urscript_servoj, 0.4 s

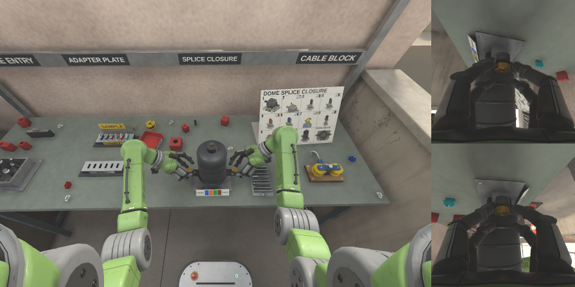R joints 7 5 35 61 96 -139 -131, 508 -87 905, -10 66 -74, -99 -15 1, 31, tips 19 -23 147, 18 23 147, -18 23 147, -18 -23 147. L joints 12 -16 57 58 82 -118 -133, 508 115 904, 14 -65 -74, 98 22 -1, 30, tips 18 23 146, 18 -23 147, -18 -23 146, -18 23 147. Torso joints 761. Base. Head 0 52. Camera 109 0 1600, 61 0 -79, 0 -100 0
servoj([0.1213, 0.0828, 0.6070, 1.0660, 1.6723, -2.4244, -2.2855]) # right
rq_move(193) # right
set_thumb([0.019, -0.023, 0.147]) # right
set_index([0.018, 0.023, 0.147]) # right
set_middle([-0.018, 0.023, 0.147]) # right
set_ring([-0.018, -0.023, 0.147]) # right
servoj([0.2060, -0.2796, 0.9866, 1.0187, 1.4359, -2.0648, -2.3261]) # left
rq_move(195) # left
set_thumb([0.018, 0.023, 0.146]) # left
set_index([0.018, -0.023, 0.147]) # left
set_middle([-0.018, -0.023, 0.146]) # left
set_ring([-0.018, 0.023, 0.147]) # left
set_torso([0.761])
set_base([0.000, 0.000, 0.0000])
set_head([-0.0005, 0.9086])

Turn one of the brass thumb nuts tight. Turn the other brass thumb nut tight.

servoj([0.1065, 0.1228, 0.6011, 1.0151, 1.7005, -2.4714, -2.3013]) # right
set_middle([-0.018, 0.023, 0.146]) # right
servoj([0.2040, -0.2784, 0.9860, 1.0180, 1.4350, -2.0635, -2.3255]) # left
rq_move(194) # left
set_index([0.018, -0.022, 0.147]) # left
set_middle([-0.018, -0.022, 0.146]) # left
set_base([0.000, 0.000, 0.0001])
